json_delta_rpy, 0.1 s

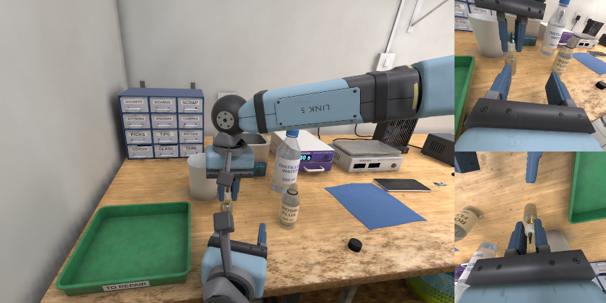R 621 185 84, 0 0 -100, 5 100 0, 17. L 528 171 58, 93 -36 -1, -36 -93 0, 63. Camera 225 261 363, 90 -16 -41, -16 -99 5

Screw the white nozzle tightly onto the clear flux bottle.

{"right": {"position": {"x": -0.5, "y": 0.1, "z": -1.1}, "rotation": {"roll": -0.1, "pitch": -0.5, "yaw": 1.6}, "grip": 0.13}, "left": {"position": {"x": -1.0, "y": 4.5, "z": 0.5}, "rotation": {"roll": 0.2, "pitch": 0.0, "yaw": 0.5}}}
